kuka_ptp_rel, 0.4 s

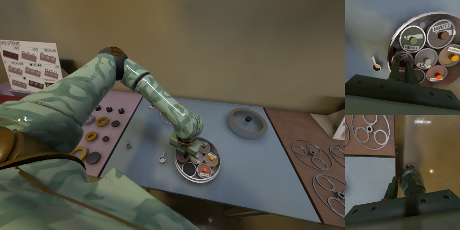R joints 117 88 -113 125 -124 107 -122, 344 -402 182, -1 0 -100, -82 -57 1, 25. L joints 99 28 -120 122 97 -76 118, 345 111 59, 0 1 -100, 0 -100 -1, 16. Torso joints 358. Base. Camera 128 40 554, 59 34 -73, 50 -87 0

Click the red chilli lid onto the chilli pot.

L: PTP_REL {A1 0.74, A2 0.21, A3 0.16, A4 0.56, A5 0.73, A6 -0.24, A7 0.09}
L: GRIP(29.5)
